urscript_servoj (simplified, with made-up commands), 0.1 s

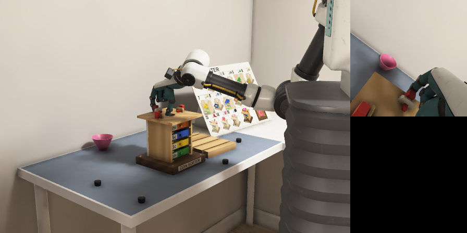R joints 15 16 94 -9 -67 32, 541 -393 179, 17 -10 -98, 85 -48 20, 30, tips 17 16 124, 16 77 125, 7 45 63, -10 43 56, -22 42 51. Torso joints 443. Base. Camera 209 998 516, 19 -95 -24, -98 -20 -1
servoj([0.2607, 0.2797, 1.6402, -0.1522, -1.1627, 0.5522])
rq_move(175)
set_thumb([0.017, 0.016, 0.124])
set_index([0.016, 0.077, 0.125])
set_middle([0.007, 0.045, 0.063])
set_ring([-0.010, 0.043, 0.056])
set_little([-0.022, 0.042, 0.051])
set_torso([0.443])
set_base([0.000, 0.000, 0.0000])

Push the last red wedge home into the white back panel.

servoj([0.2536, 0.2868, 1.6444, -0.1422, -1.1563, 0.5517])
rq_move(215)
set_thumb([0.020, 0.060, 0.108])
set_index([0.021, 0.034, 0.108])
set_little([-0.021, 0.041, 0.051])
set_base([0.000, 0.000, 0.0002])
